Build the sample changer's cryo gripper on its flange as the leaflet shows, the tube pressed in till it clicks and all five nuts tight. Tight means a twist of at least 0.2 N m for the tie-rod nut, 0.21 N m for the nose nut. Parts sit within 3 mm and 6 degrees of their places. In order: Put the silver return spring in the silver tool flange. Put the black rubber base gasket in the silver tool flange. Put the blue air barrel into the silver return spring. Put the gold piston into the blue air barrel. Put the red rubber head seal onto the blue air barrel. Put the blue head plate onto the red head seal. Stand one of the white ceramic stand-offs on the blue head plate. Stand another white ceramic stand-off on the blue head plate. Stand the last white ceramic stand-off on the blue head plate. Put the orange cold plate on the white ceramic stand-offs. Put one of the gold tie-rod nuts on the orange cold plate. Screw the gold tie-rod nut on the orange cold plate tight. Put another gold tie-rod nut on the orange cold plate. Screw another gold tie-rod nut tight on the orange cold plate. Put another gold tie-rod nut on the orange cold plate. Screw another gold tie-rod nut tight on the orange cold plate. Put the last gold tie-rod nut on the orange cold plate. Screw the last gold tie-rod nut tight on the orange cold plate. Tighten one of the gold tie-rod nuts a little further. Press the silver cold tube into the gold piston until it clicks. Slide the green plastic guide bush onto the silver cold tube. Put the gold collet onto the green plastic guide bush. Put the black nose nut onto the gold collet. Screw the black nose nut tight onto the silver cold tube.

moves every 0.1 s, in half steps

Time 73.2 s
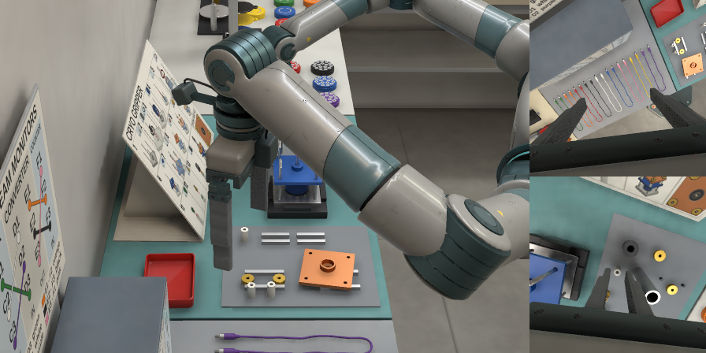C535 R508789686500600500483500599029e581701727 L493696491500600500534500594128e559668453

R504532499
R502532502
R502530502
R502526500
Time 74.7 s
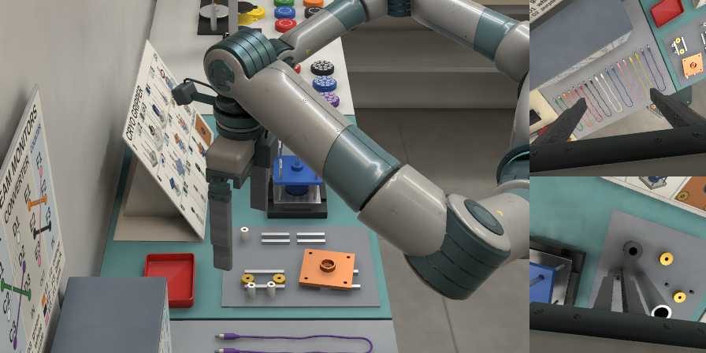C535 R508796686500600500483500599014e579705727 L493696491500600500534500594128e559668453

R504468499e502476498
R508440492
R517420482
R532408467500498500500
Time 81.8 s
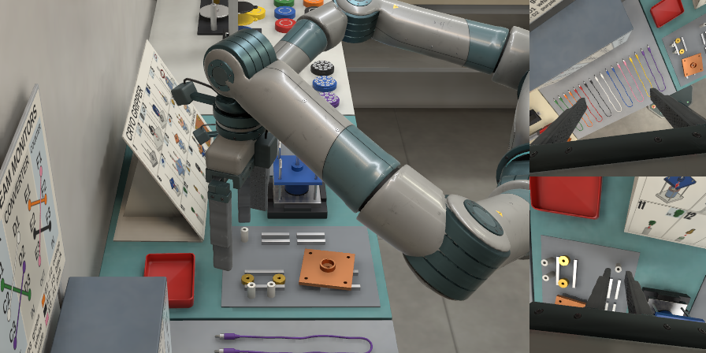C535 R491784615500600500496500600028e549696675 L493696491500600500534500594128e559667453

R502540502
R502518502
hold
hold
hold
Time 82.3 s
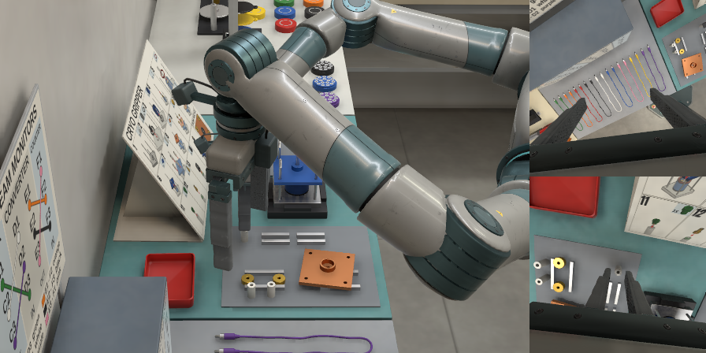C535 R491788615500600500496500600028e548699675 L493696491500600500534500594128e559667453

R502508502
R502520502
R503530503
R502532502e496516493
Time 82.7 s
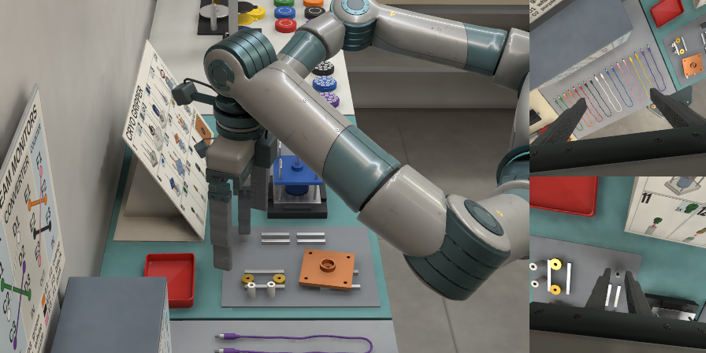C535 R491792615500600500496500600028e548700675 L493696491500600500534500594128e559667453

R502530502
R504526501
R504516501
R502508502
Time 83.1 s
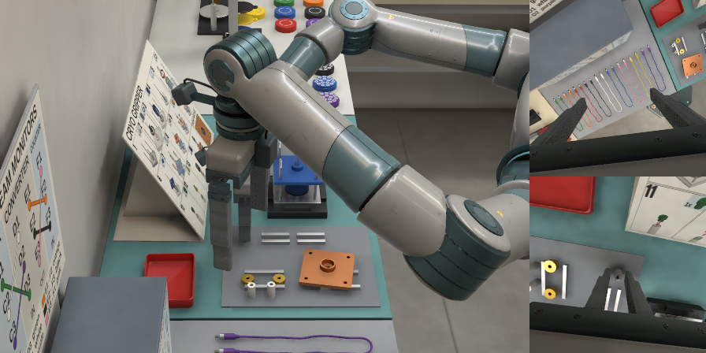C535 R491796615500600500496500600028e547702674 L493696491500600500534500594128e559667453

hold
hold
R502498502500500500478
hold
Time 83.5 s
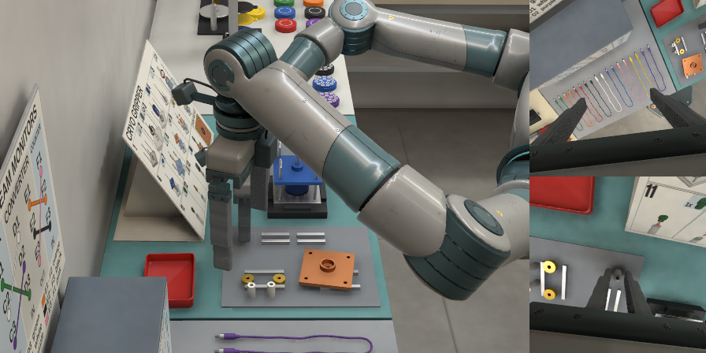C535 R491796615500600500496500600014e547702674 L493696491500600500534500594128e559667453

hold
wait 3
R502484502
R505468503
R516450509
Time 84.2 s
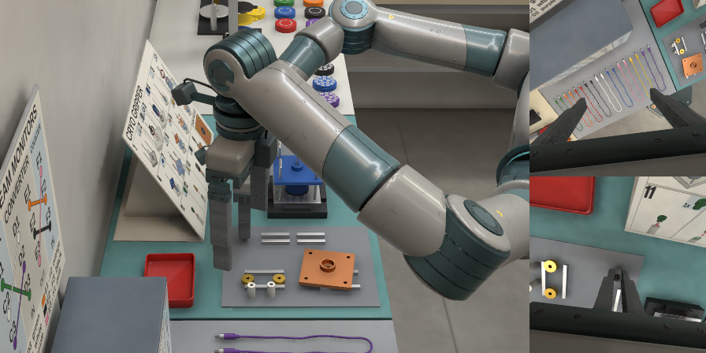C535 R491794615500600500496500600014e548701675 L493696491500600500534500594128e559667453

R531442520
R552434534500502500500
R567426547
R579422554
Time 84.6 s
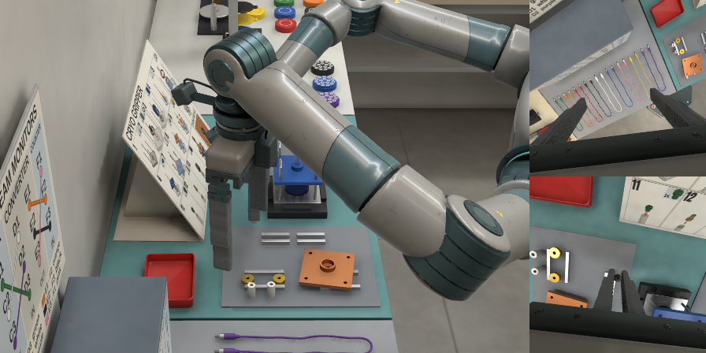C535 R496786618499600500496500600014e552693682 L493696491500600500534500594128e559667453

R586420557
R588418559500502498500
R588418559
R586418559
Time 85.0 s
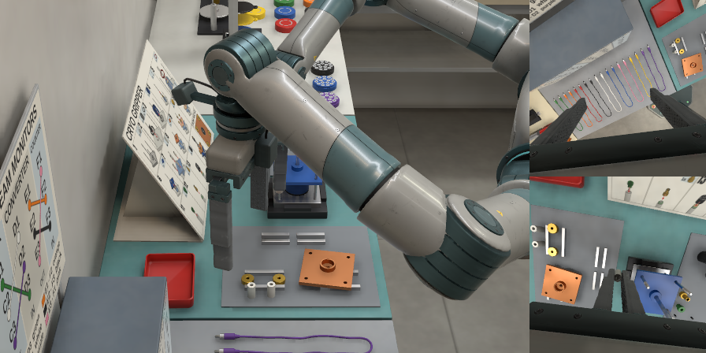C535 R511771629499600499497501600014e561682696 L493696491500600500534500594128e559667453

R586420557
R582424556502502498500
R576430549e562452552
R560442540
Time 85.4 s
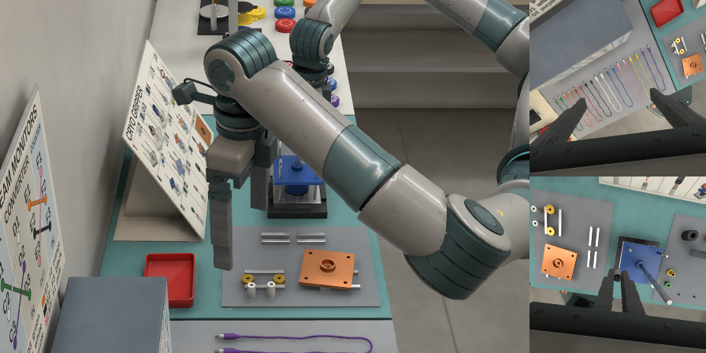C535 R524759638499600500498500600014e572674707 L493696491500600500534500594128e558667453

R545458529
R526476517
R514488509
hold
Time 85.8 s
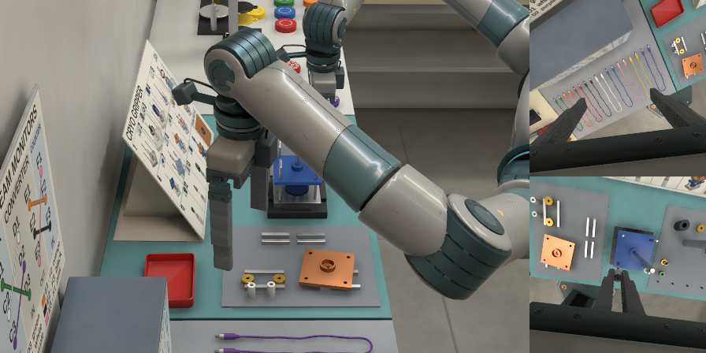C535 R529754642500600500498500600014e577670711 L493696491500600500534500594128e558667453

hold
hold
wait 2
R502512502
R502526502
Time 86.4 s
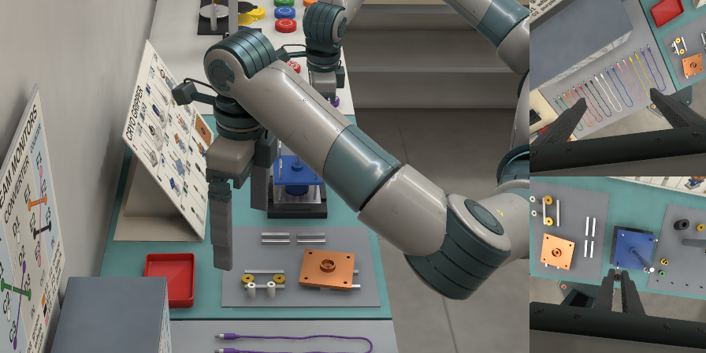C535 R529754642500600500498500600014e577670711 L493696491500600500534500594128e558667453

R502536502
R502536502
R502530502
R504524501
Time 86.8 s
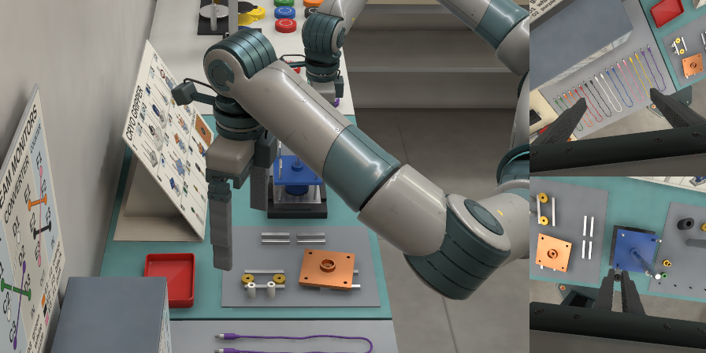C535 R529760642500600500498500600014e575674711 L493696491500600500534500594128e558667453

R504520501
R502518502
hold
R502506502
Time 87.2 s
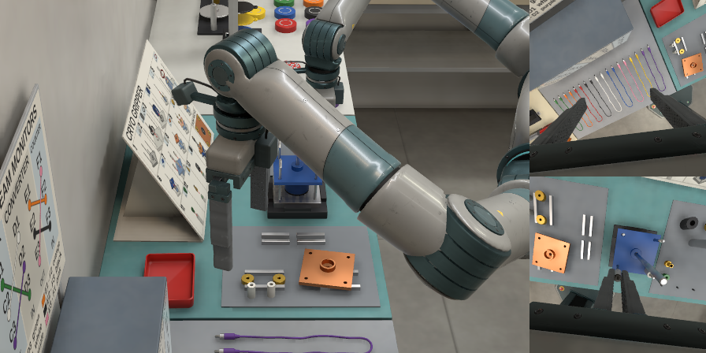C535 R529763642500600500498500600014e574675712 L493696491500600500534500594128e558667453

hold
hold
hold
R502514502
R502530502
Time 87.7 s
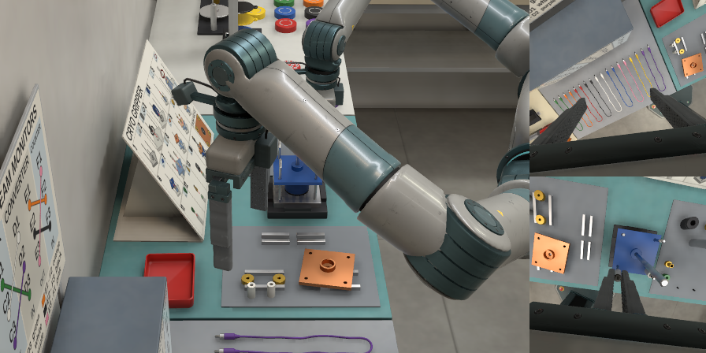C535 R529764642500600500498500600014e574676712 L493696491500600500534500594128e558667453

R502548502
R502554502e485528499
R502548502e487524499
R502536502e492516500
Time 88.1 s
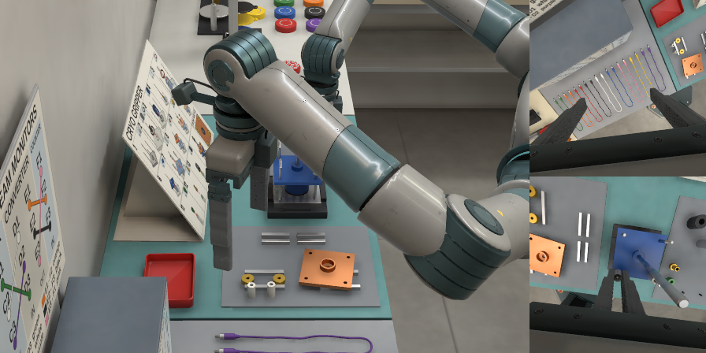C535 R529772642500600500498500600014e572680712 L493696491500600500534500594128e558667453

R504520501
R502508502498500500511
hold
hold
